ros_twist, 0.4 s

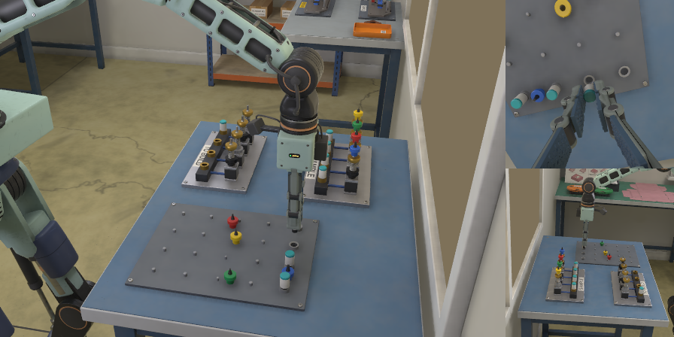R 672 82 68, 1 0 -100, -13 99 -1, 15. Base. Camera 863 -750 673, -27 82 -51, 95 31 0

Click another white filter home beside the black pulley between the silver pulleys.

twist: {linear: {x: -0.075, y: 0.083, z: 0.186}, angular: {x: 0.00, y: 0.00, z: 0.00}}
gripper: {position: 0.000}
cmd_vel: {linear: {x: 0.000, y: 0.000}, angular: {z: 0.000}}
